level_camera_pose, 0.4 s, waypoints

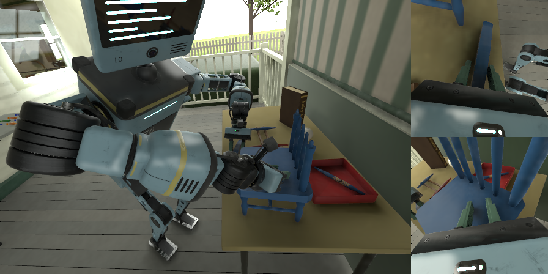R 169 377 405, 72 50 48, 56 -1 -83, 29. L 76 499 664, -20 81 -56, -94 0 33, 37. Base. Camera 519, -6 50 86, 99 12 0
R542594351572550548556499417029 L519625416480581444406500533037 B500500500

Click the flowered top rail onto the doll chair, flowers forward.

R542595351572551548556499417029 L519624416480581444406500533000
